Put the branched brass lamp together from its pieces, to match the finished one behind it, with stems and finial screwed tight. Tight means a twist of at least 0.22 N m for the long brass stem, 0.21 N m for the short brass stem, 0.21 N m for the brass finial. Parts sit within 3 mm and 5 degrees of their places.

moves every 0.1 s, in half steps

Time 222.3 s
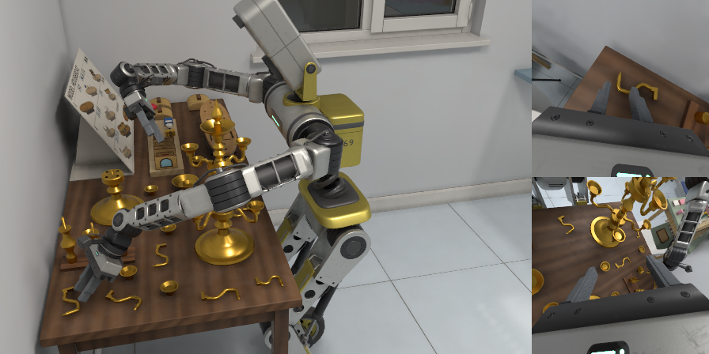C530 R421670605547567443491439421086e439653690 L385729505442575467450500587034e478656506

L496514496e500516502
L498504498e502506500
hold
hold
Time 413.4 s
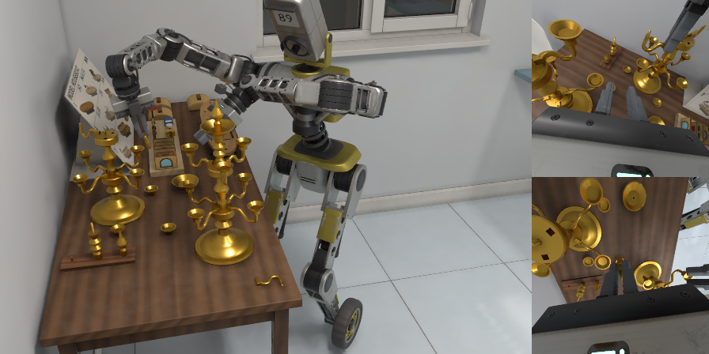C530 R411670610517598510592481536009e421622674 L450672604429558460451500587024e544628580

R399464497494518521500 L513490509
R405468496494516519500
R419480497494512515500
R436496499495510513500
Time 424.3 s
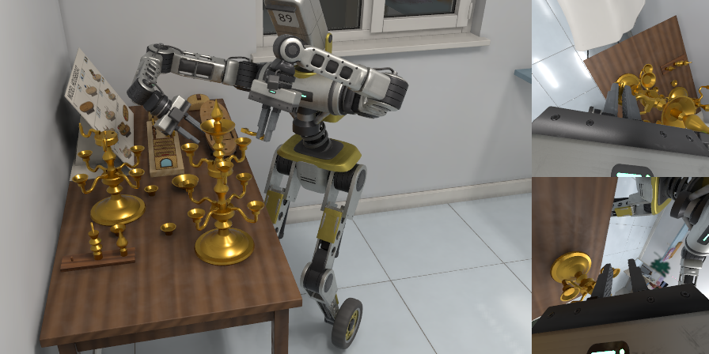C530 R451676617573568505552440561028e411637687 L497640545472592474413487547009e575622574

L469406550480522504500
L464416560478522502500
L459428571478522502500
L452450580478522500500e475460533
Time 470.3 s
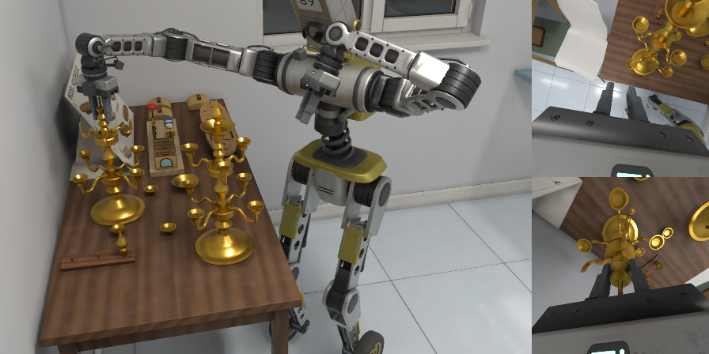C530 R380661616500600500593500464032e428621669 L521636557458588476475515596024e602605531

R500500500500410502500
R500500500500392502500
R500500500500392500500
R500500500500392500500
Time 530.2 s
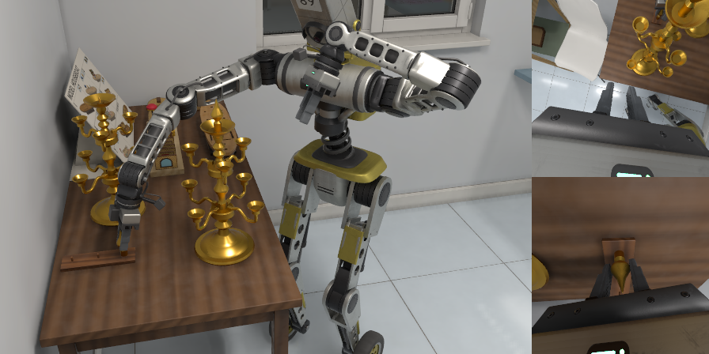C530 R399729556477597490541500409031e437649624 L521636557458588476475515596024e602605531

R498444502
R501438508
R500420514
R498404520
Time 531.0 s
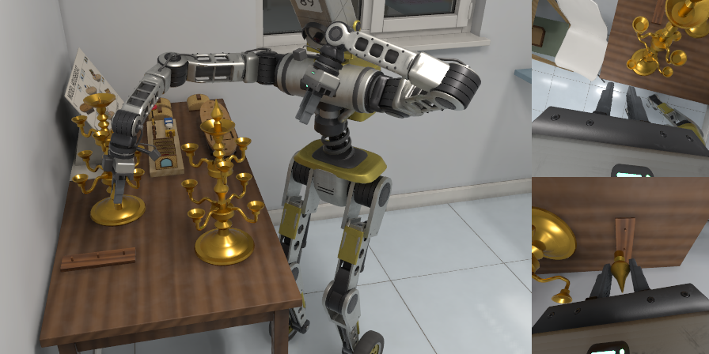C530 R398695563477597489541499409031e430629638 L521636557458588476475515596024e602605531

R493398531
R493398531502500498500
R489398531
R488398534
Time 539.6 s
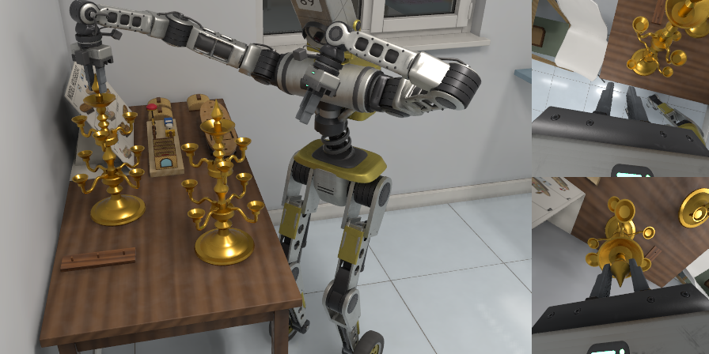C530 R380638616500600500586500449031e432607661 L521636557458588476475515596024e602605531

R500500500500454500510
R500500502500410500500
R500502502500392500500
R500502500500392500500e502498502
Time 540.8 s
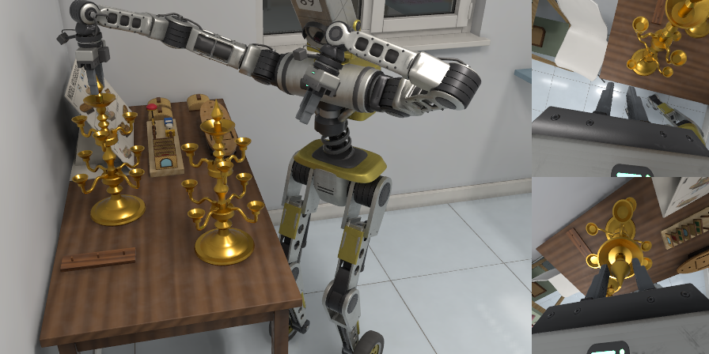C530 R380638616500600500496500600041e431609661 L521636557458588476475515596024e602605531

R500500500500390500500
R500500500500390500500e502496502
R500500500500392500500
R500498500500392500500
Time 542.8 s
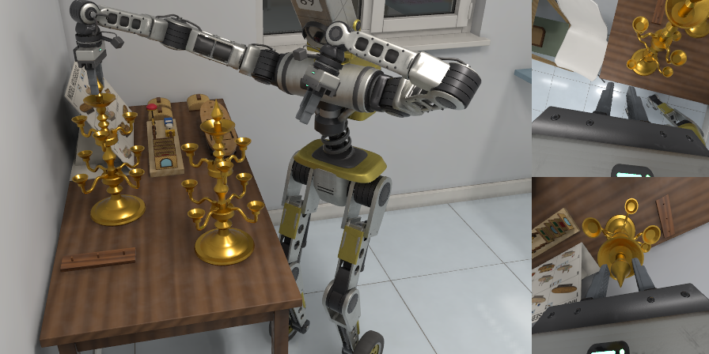C530 R380638616500600500490500401038e431610661 L521636557458588476475515596024e602605531

R500502500500608500500
R500502500500610500500
R500502500500610500500
R500502500500608500500
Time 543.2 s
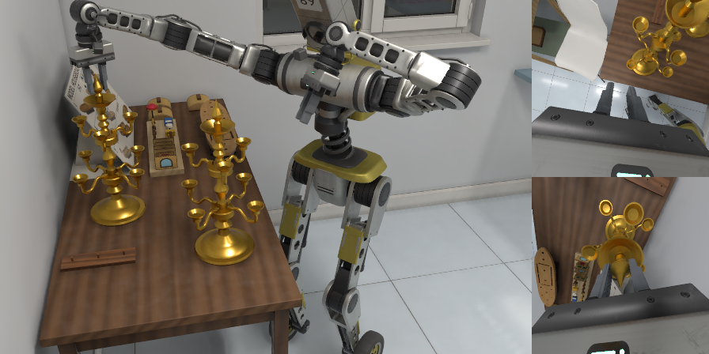C530 R380638616500600500421500439031e431610661 L521636557458588476475515596024e602605531

R500502500500608500500e502494502
R500502500500610500500
R500502500500610500500
R500502500500610500500
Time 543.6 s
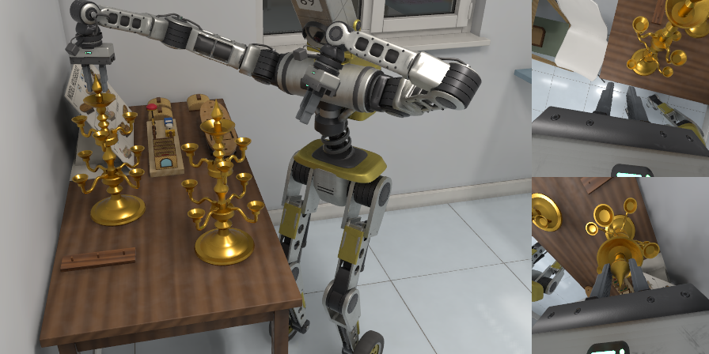C530 R380638616500600500401500515031e431609661 L521636557458588476475515596024e602605531

R500502500500610500500
R500502500500608500500
R500502500500608500500
R500502500498610500500
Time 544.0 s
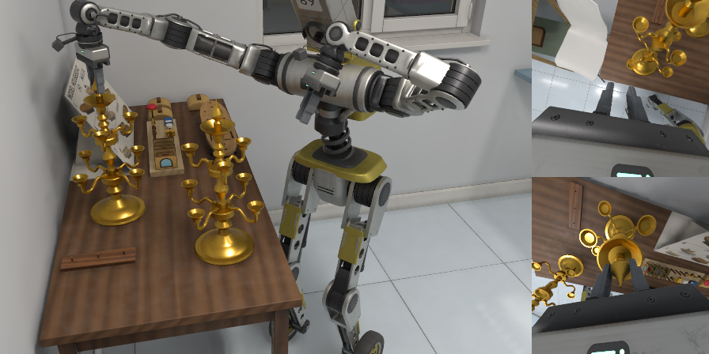C530 R380638616500600500434500575031e431609661 L521636557458588476475515596024e602605531

R500502500498610500500e500494502
R500502500500610500500
R500502500498610500500
R500502500498608500500
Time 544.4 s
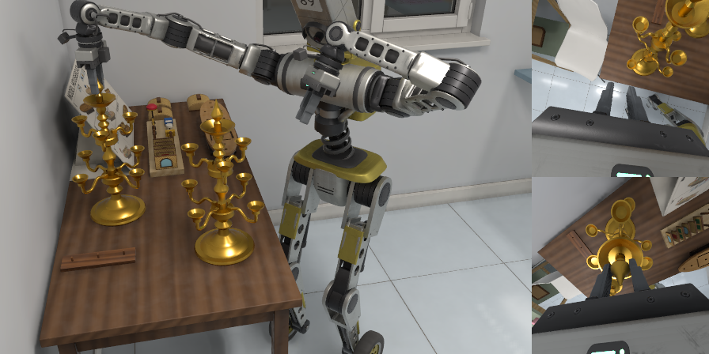C530 R380638616500600500520500598031e431608661 L521636557458588476475515596024e602605531

R500502500498608500500
R500502500498610500500
R500502500498610500500e500494502
R500502500498608500500
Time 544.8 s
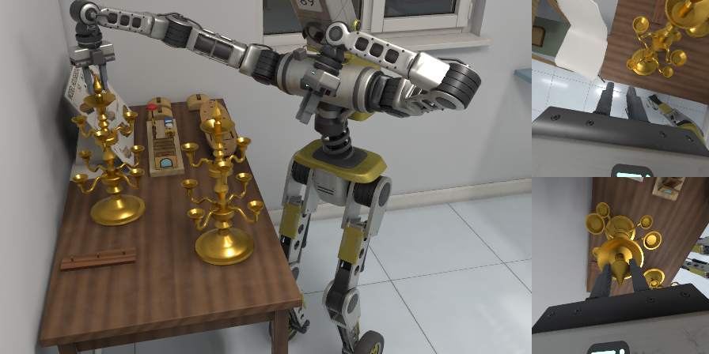C530 R380638616500600500584500554031e432608661 L521636557458588476475515596024e602605531

R500502500498608500500
R500502500498610500500
R500502500498610500500
R500502500500602500500
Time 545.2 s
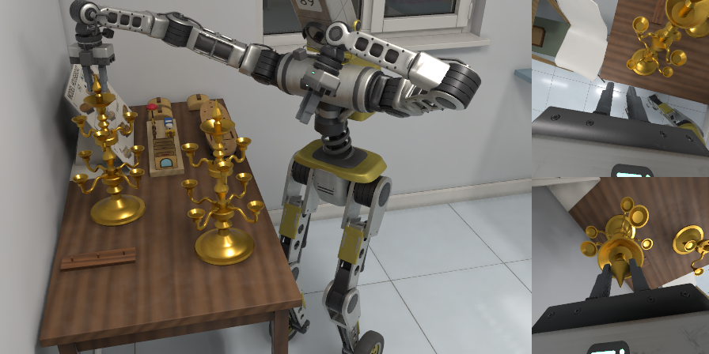C530 R380639616500600500599500486031e432607661 L521636557458588476475515596024e602605531

R500502500500564500500
R500502500500524500500
hold
hold
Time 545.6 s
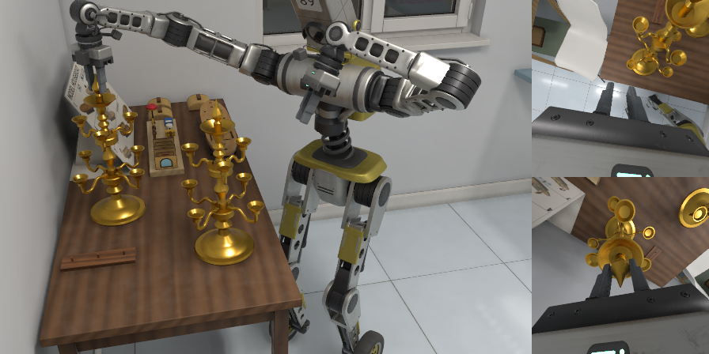C530 R380639616500600500586500449031e432607661 L521636557458588476475515596024e602605531

hold
R500502500500454500510
R500502500500408500500
R500502500500392500500e502498504
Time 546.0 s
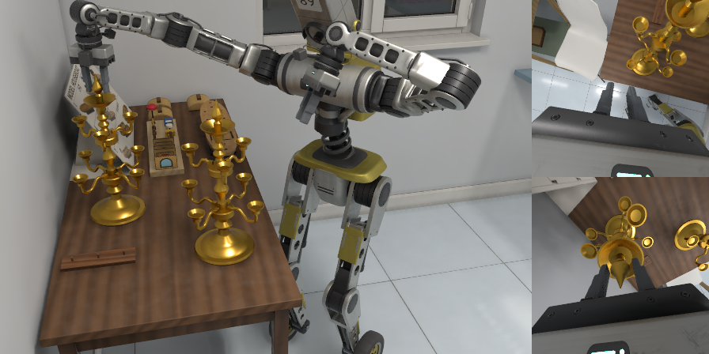C530 R380639616500600500599500489041e432608661 L521636557458588476475515596024e602605531

R500500500500392502500
R500498500500390502500
R498500500500390500500
R498500500500392500500
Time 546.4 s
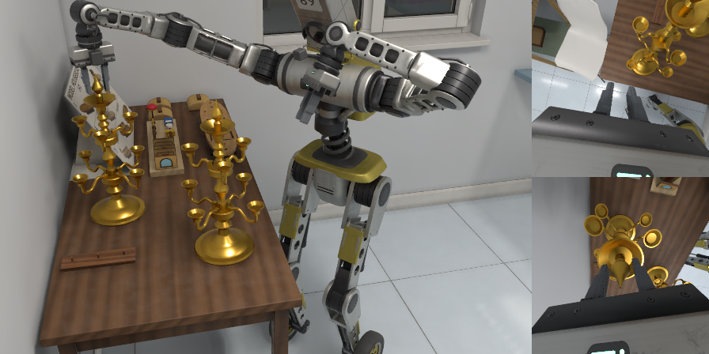C530 R380639616500600500577500564041e432608661 L521636557458588476475515596024e602605531

R500500500500392500500
R502500500500392500500
R500500500500392500500
R500500500500390500500
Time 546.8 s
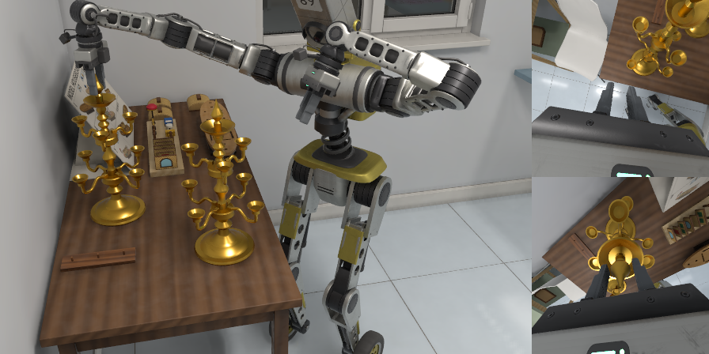C530 R380639616500600500507500600041e431609661 L521636557458588476475515596024e602605531

R500500500500390500500
R500500500500392500500
R500500500500392502500e500496502
R500500500500392502500
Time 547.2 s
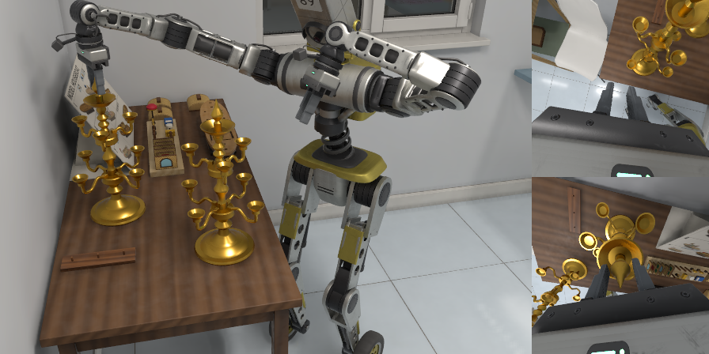C530 R380639616500600500432500574041e431609661 L521636557458588476475515596024e602605531

R500500500500390500500
R500500500500390500500
R500500500500392500500
R500500500500392500500
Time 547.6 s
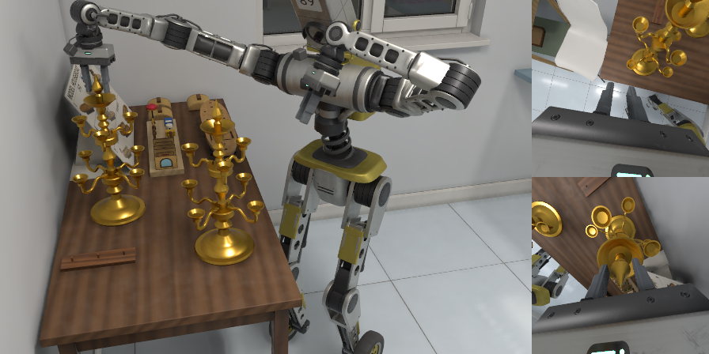C530 R381639616500600500400500502041e431610662 L521636557458588476475515596024e602605531

R500500500500392500500
R500500500500392500500
R500500500500390500500
R500500500500390500500e502496500
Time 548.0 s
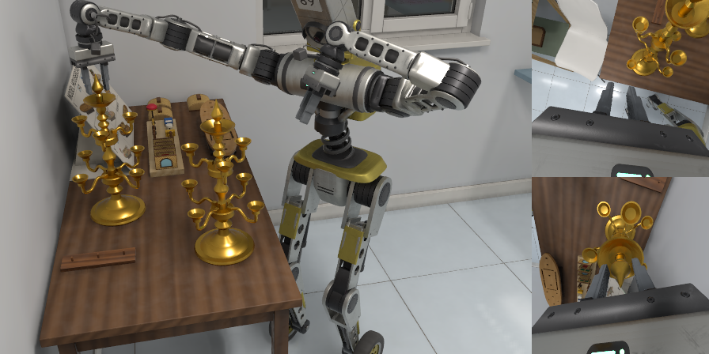C530 R380639616500600500430500429041e431610661 L521636557458588476475515596024e602605531

R500500500500392500500
R500500500500392502500
R500500500500398502500
R500500500500436500500
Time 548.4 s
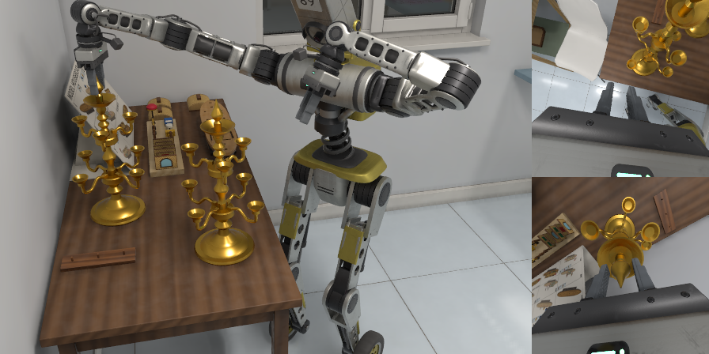C530 R380639616500600499497499400041e431610662 L521636557458588476475515596024e602605531

R500500500502476500500
hold
hold
R500500500500546500460
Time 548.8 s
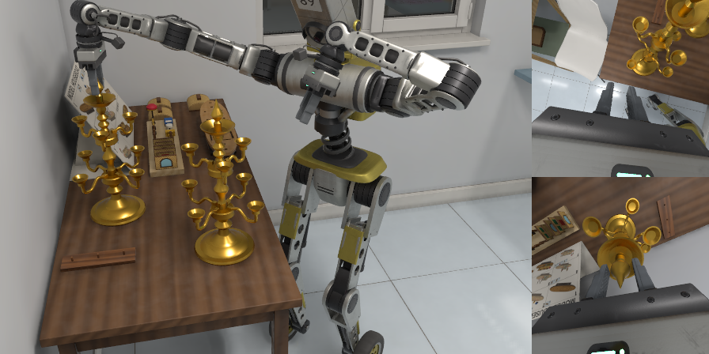C530 R380639616500600500501500400041e431610661 L521636557458588476475515596024e602605531

R500500500500590500500
R500500500498608500500
R500500500498608500500
R498500500500608498500
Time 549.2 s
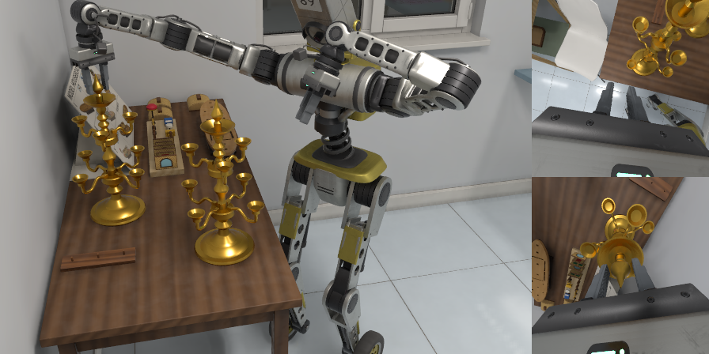C530 R380639616500600500427500431035e430610662 L521636557458588476475515596024e602605531

R500500500500610498500e504492500
R500502500500610500500
R500502500500608500500
R500502500500608500500
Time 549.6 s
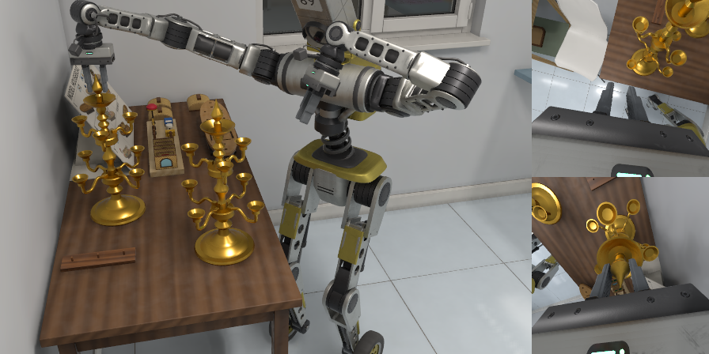C530 R380639616500600500400500505031e431609662 L521636557458588476475515596024e602605531

R500502500500610500500
R500502500500610500500
R500502500500608500500
R500502500500608500500
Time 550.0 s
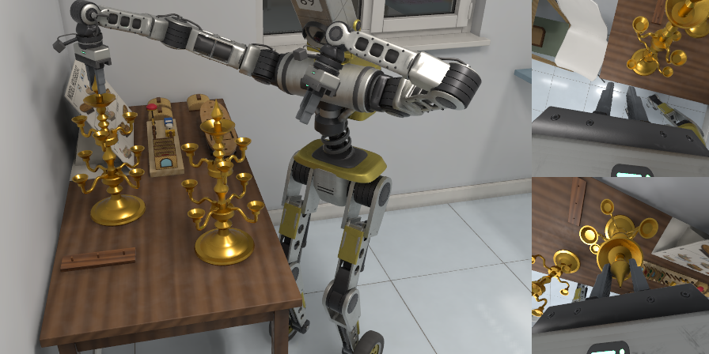C530 R381639616500600500435500576031e431609662 L521636557458588476475515596024e602605531

R498502500500610500500
R498502500500610500500e504492500
R498502500498608500500
R498502500498608500500
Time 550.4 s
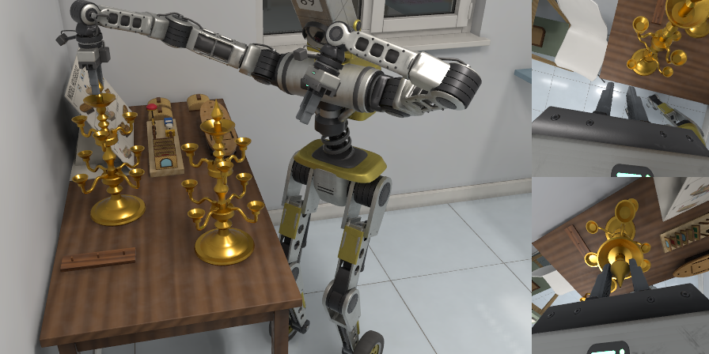C530 R381639616500600500509500600031e431608661 L521636557458588476475515596024e602605531

R498502500498610500500
R498502500498610500500
R498502500498608500500
R498502500498608500500
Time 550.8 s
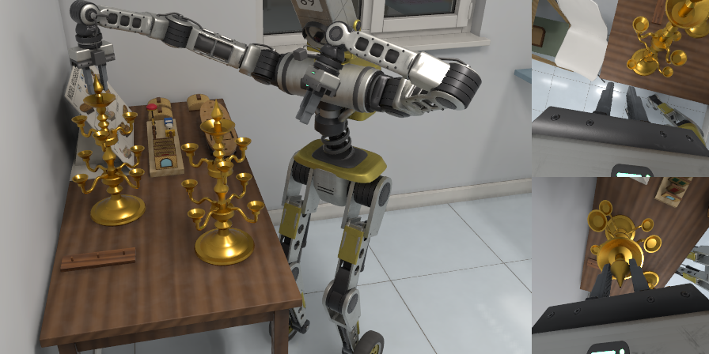C530 R381639616500600500572500570031e431608661 L521636557458588476475515596024e602605531

R498502500498610500500
R498502500498610500500
R500502502500608500500e505492506
R500502502500608500500
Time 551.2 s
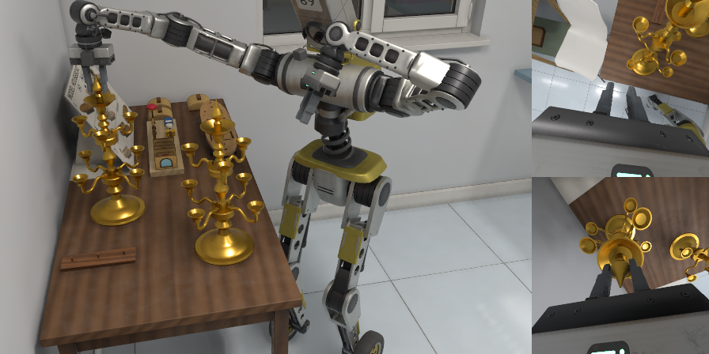C530 R380639616500600500600500496031e432607661 L521636557458588476475515596024e602605531

R500502502500602500500
R500502502500564500500
R500502502500524500500
hold
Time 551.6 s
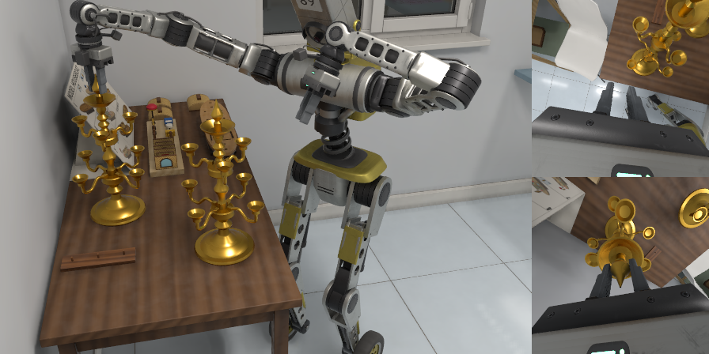C530 R380639616500600500586500449031e432607662 L521636557458588476475515596024e602605531

hold
R500502502500454500510
R500502502500410500500
R500500500500392500500
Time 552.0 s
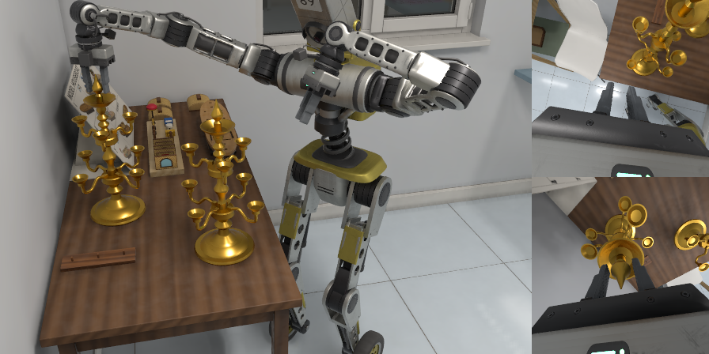C530 R380639617500600500598500479041e432608662 L521636557458588476475515596024e602605531

R500500498500390502500
R500500498500390502500
R500500500500392500500
R500500500500392500500
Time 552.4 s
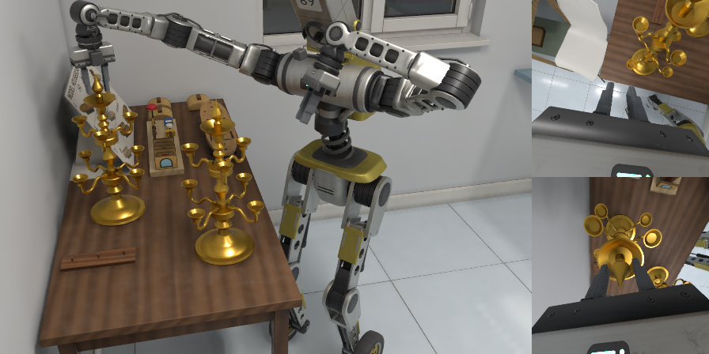C530 R380639616500600500577500564041e431608662 L521636557458588476475515596024e602605531

R500500500500392500500
R500500500500392500500
R500500500500392500500e502496500
R500500500500392502500
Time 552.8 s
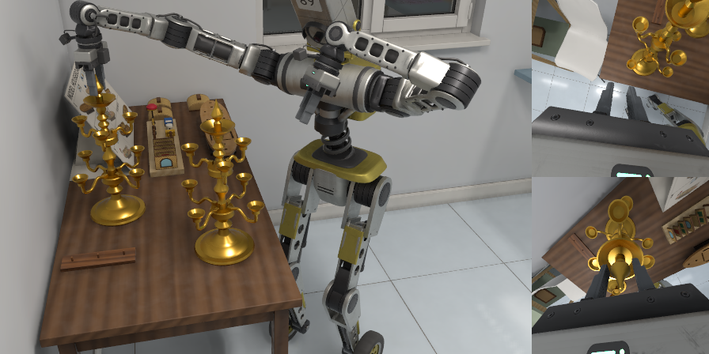C530 R380639616500600500507500600041e431609661 L521636557458588476475515596024e602605531

R500498500500392502500
R500500500500392500500
R500500500500392500500
R500500500500392500500
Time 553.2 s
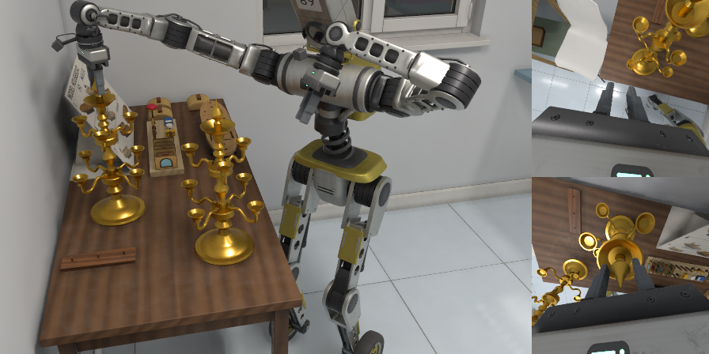C530 R380639616500600500433500574041e431609662 L521636557458588476475515596024e602605531

R500500500500392500500
R500500500500392500500
R500500500500392500500
R500500500500392500500
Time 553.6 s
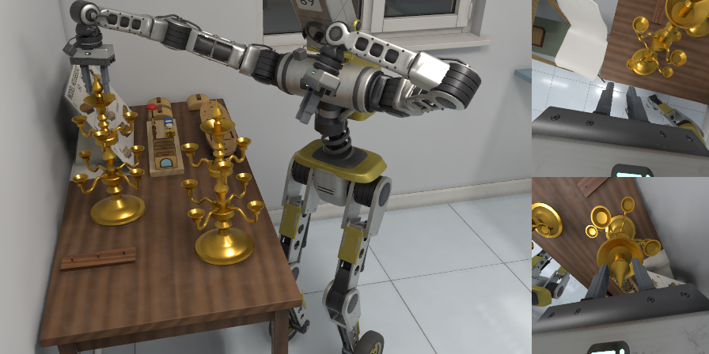C530 R380639616500600500400500504041e431610661 L521636557458588476475515596024e602605531

R500500500500390500500e502496500
R500502500500390500500
R500500500500392502500
R500500500500392500500
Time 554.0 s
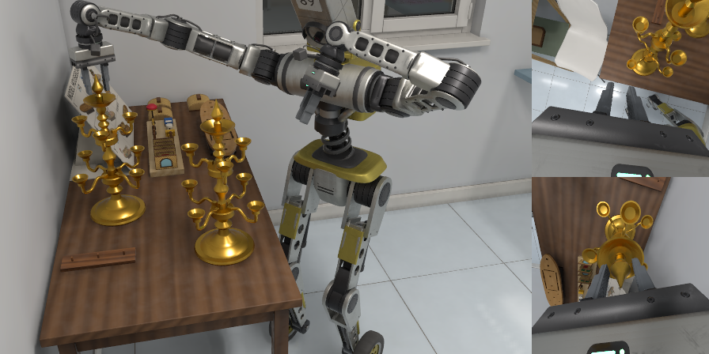C530 R380639616500600500422500438041e431610662 L521636557458588476475515596024e602605531

R500500500500392500500
R500500498500392500500
R500500500500400500500
R500500500500436500500
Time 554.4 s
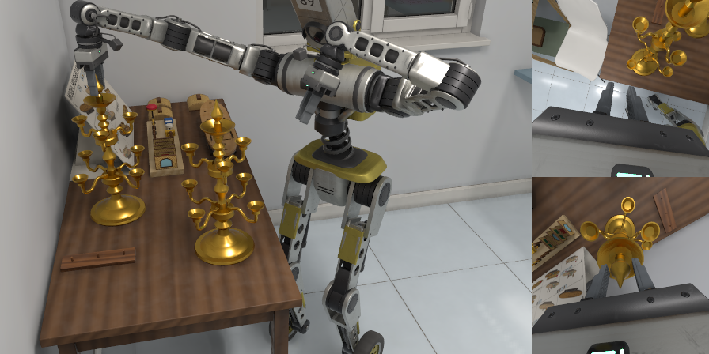C530 R380639616500600500494500400041e430611661 L521636557458588476475515596024e602605531

R500500500500476500500
hold
hold
R500500500500546500460
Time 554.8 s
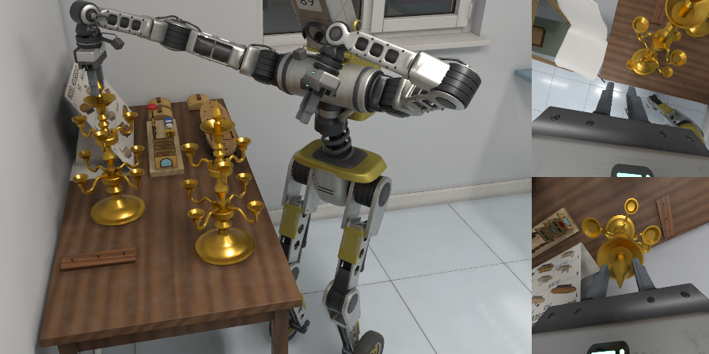C530 R380639616500600500495500400041e430611661 L521636557458588476475515596024e602605531

R500500500500590500500
R500500500500606500500e502492502
R500500500500608500500
R500500500500608500500
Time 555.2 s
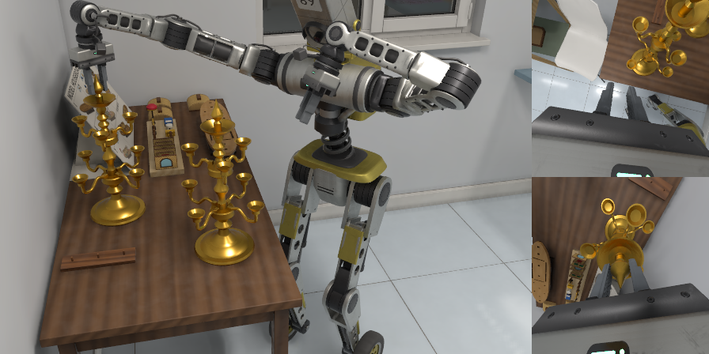C530 R380639616500600500433500426031e431610662 L521636557458588476475515596024e602605531

R500500500500608500500
R500500500500608500500
R500500500500610500500
R500500500500610500500
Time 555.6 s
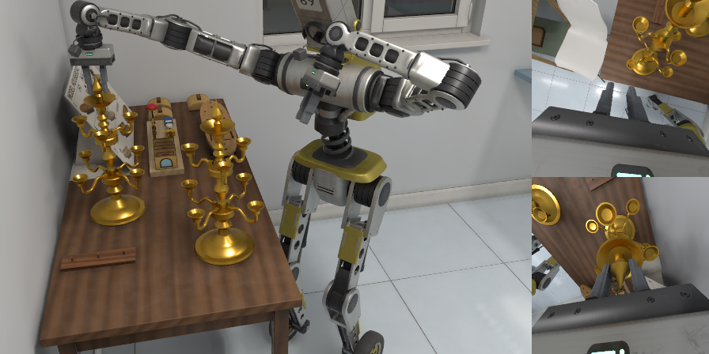C530 R380639616500600500400500497031e431610662 L521636557458588476475515596024e602605531

R500500500500608500500
R500500500500608500500
R500500500500608500500e504492502
R500500500498608500500
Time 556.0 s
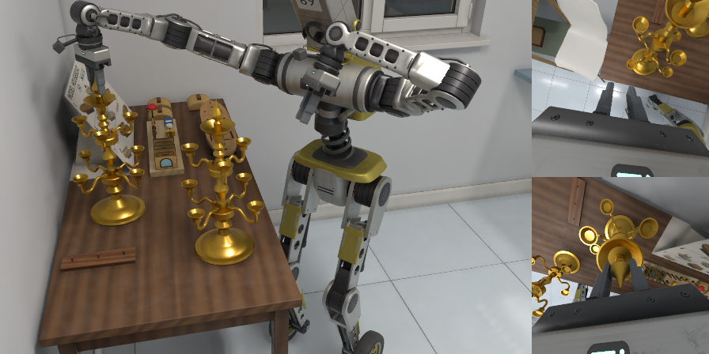C530 R380639616500600500435500576031e431609662 L521636557458588476475515596024e602605531

R500500500498608500500
R500500500498608500500
R500500500498610500500
R500500500498610500500
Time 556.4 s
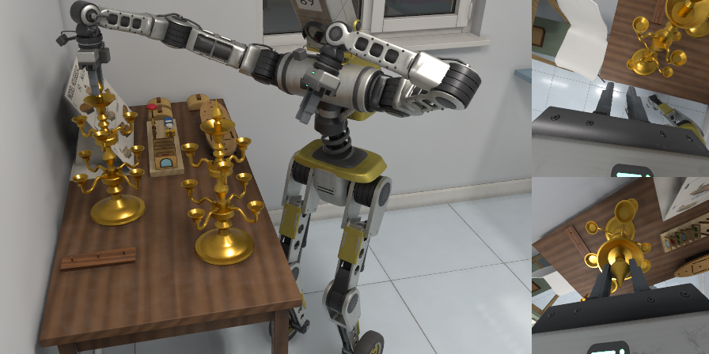C530 R380639616500600500500500600031e431609662 L521636557458588476475515596024e602605531

R500500500498608500500
R500500500498608500500
R500500500498608500500e502494502
R500500500498608500500
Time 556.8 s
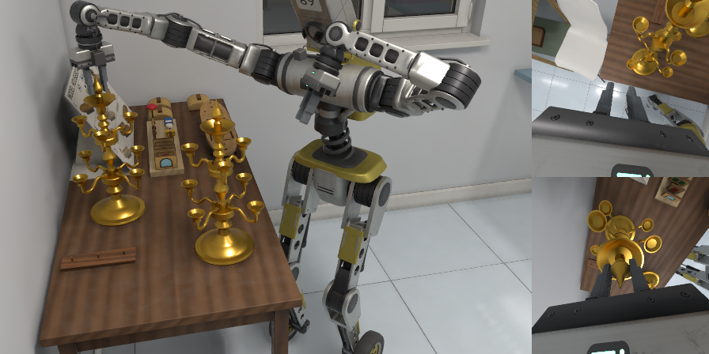C530 R380639616500600500579500562031e431608661 L521636557458588476475515596024e602605531

R500500500498608500500
R500500500498608500500
R500500500498608500500
R500500500500610500500
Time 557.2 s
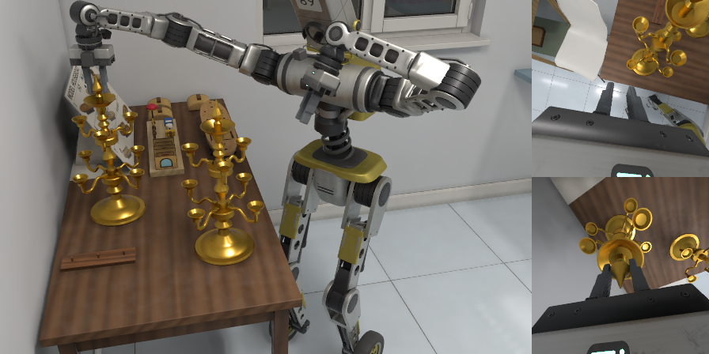C530 R380639616500600500599500486031e431608662 L521636557458588476475515596024e602605531

R500500500500602500500
R500500500500564500500
hold
R500500500500504500500
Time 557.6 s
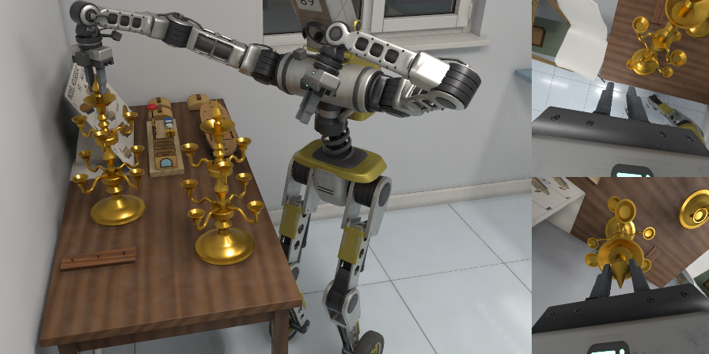C530 R380639616500600500587500450031e432608662 L521636557458588476475515596024e602605531

hold
hold
R500500500500456502510
R500500500500410502500e502496504
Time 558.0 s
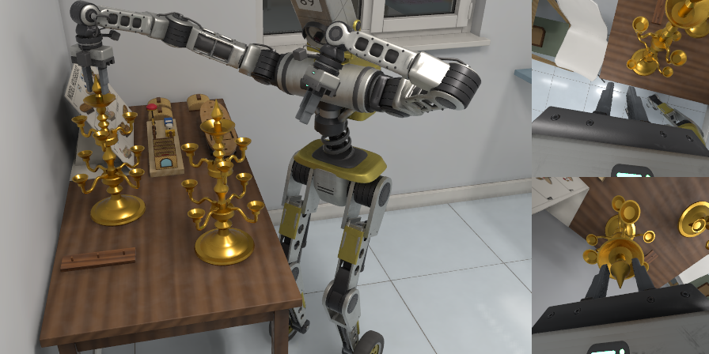C530 R380639616500600500595500470041e431608662 L521636557458588476475515596024e602605531

R500500500500394500500
R500500500500392500500
R500500500500392500500
R500500500500392500500
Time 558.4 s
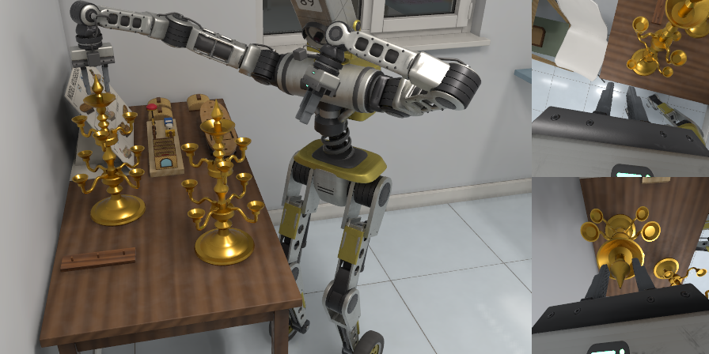C530 R380639616500600500588500547041e432608662 L521636557458588476475515596024e602605531

R500500500500392500500
R498500500500392502500
R498500502500394502500
R500500500500394500500
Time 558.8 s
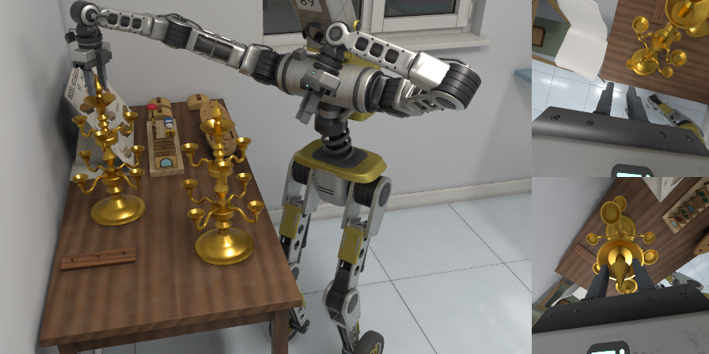C530 R380639617500600500528500596041e431609662 L521636557458588476475515596024e602605531

R500500500500392500500
R500500500500392500500e500496500
R500500500500392500500
R500500500500392502500
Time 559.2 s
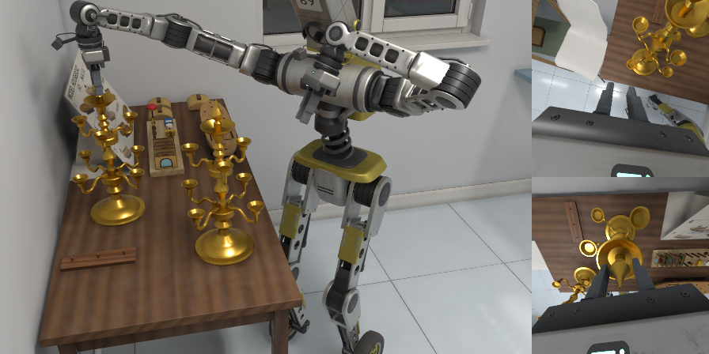C530 R380639616500600500450500587041e431609662 L521636557458588476475515596024e602605531

R500502500500392502500
R500500500500392500500
R500500500500394500500
R500500498500394500500
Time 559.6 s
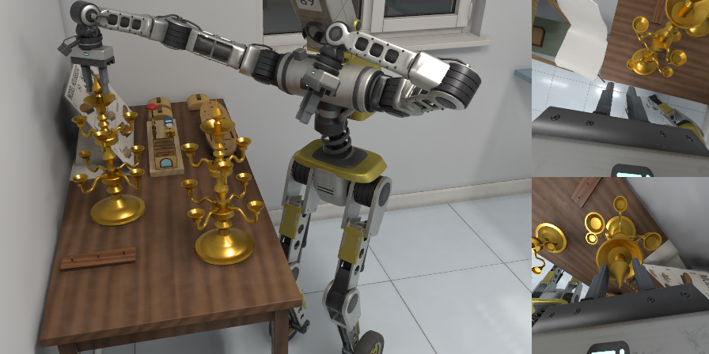C530 R380639616500600499403500526041e431610662 L521636557458588476475515596024e602605531

R500500500500392500500
R500500500500392500500
R500500500500392500500
R500500500500392500500e502496500
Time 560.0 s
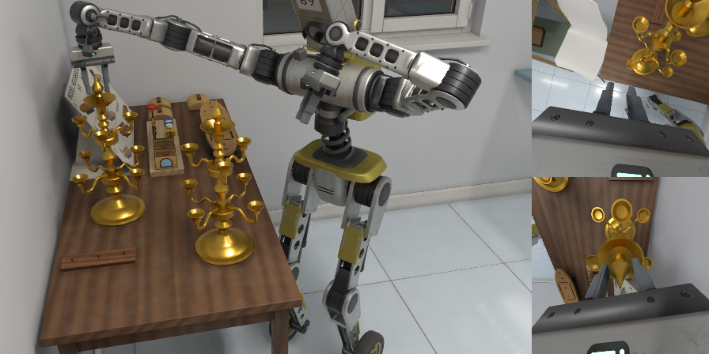C530 R380640616500600500414500448041e430611662 L521636557458588476475515596024e602605531

R500500500500392502500
R500498500500392502500
R500500500500394500500
R500500500500400500500
